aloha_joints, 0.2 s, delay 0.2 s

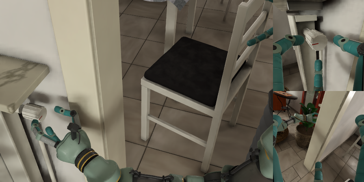R joints 30 27 -12 113 -97 84 -143, 442 -55 932, 4 100 -7, 97 -5 -23, 142, tips 0 -82 147, 71 41 147, -71 41 147. L joints 15 1 59 91 -115 45 -157, 518 569 747, 93 35 12, 26 -84 47, 64, tips 0 40 146, 34 -20 146, -34 -20 146. Torso joints 224. Camera -114 598 1393, 67 -31 -67, -43 -90 0
[0.267, 0.016, 1.024, 1.591, -2.012, 0.792, -2.733, 0.45, 0.000, 0.040, 0.146, 0.034, -0.020, 0.146, -0.034, -0.020, 0.146, 0.517, 0.475, -0.210, 1.980, -1.697, 1.465, -2.502, 1.00, 0.000, -0.082, 0.147, 0.071, 0.041, 0.147, -0.071, 0.041, 0.147, 0.224]

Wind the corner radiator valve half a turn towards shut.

[0.389, 0.036, 1.018, 1.451, -1.992, 0.661, -2.799, 0.39, 0.000, 0.037, 0.147, 0.032, -0.019, 0.146, -0.032, -0.019, 0.146, 0.517, 0.476, -0.210, 1.981, -1.697, 1.465, -2.502, 1.00, 0.000, -0.082, 0.147, 0.071, 0.041, 0.147, -0.071, 0.041, 0.147, 0.224]
